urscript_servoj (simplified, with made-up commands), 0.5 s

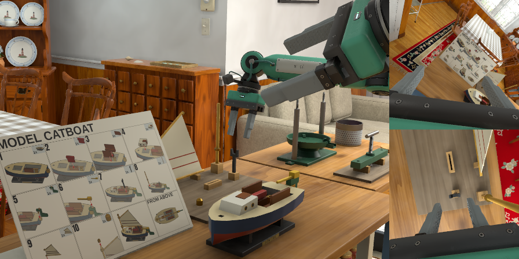R joints 46 65 -39 70 -93 85 -64, 614 -594 150, 15 27 -95, 87 -49 0, 48. L joints 15 63 22 144 73 -75 -127, 466 317 450, 83 -36 -43, -17 -89 42, 110. Torso joints 731. Camera 450 995 527, 18 -96 -23, -98 -19 2
right: servoj([0.8028, 1.1308, -0.6735, 1.2135, -1.6293, 1.4896, -1.1249])
right: rq_move(143)
left: servoj([0.2547, 1.0919, 0.3768, 2.5149, 1.2656, -1.3172, -2.2109])
left: rq_move(0)
set_torso([0.731])

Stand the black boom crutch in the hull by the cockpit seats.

right: servoj([0.7746, 1.0991, -0.6906, 1.1936, -1.6518, 1.4360, -1.1326])
left: servoj([0.2554, 1.0922, 0.3751, 2.5142, 1.2650, -1.3165, -2.2109])
